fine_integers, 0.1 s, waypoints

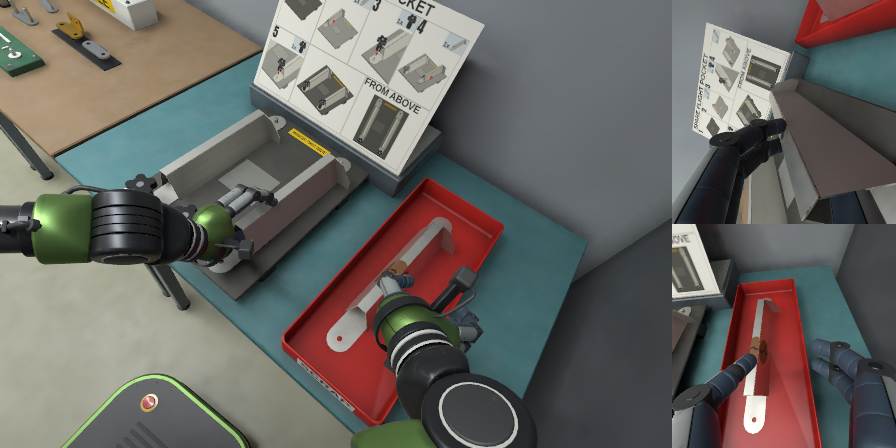R 493 -334 133, 74 -6 -67, -8 -100 0, 60, tips 0 -39 146, 12 38 146, -12 38 147. L 516 -30 69, 96 -8 -26, -27 -24 -93, 0, tips 0 6 142, 12 -6 144, -12 -3 144. Base. Camera 237 -289 568, 52 23 -82, 55 -83 12
49262,-33377,13267,28364,-1140,12616,5972,0,-3895,14568,1151,3778,14647,-1152,3796,14684,51574,-2991,6888,-15829,13157,-12971,0,0,554,14162,1151,-575,14356,-1151,-326,14357,0,0,0

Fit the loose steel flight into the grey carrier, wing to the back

49265,-33419,13274,28346,-1073,12594,6003,0,-3920,14570,1151,3785,14640,-1151,3852,14628,51518,-2915,6736,-15884,13149,-12891,0,0,-1413,12956,1151,1304,13342,-1152,576,13930,-36,26,0
